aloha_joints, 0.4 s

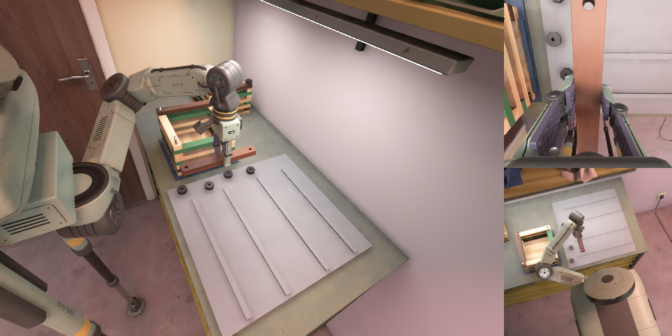R joints -69 109 59 114 -122 -108 -56, 589 38 197, 0 -1 -100, 0 -100 1, 29. Torso joints 619. Base. Camera 357 -448 674, 41 59 -69, 87 -49 10
[-1.198, 1.901, 1.024, 1.989, -2.126, -1.889, -0.977, 0.24, 0.619, 0.000, 0.000, 0.000]

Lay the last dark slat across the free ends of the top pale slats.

[-1.388, 1.935, 1.062, 1.858, -2.094, -1.914, -0.659, 0.17, 0.619, 0.000, 0.000, 0.000]
